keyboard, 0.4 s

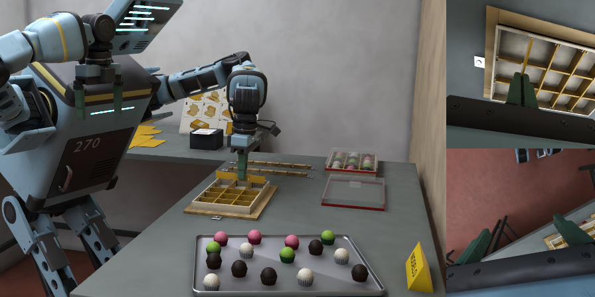R -312 213 1388, 0 100 0, 59 0 81, 110. L 57 405 1492, -4 100 1, -28 0 -96, 2. Base. Camera 458, 0 22 98, 100 -1 0

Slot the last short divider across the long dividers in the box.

L> a1 f4 w1 q1
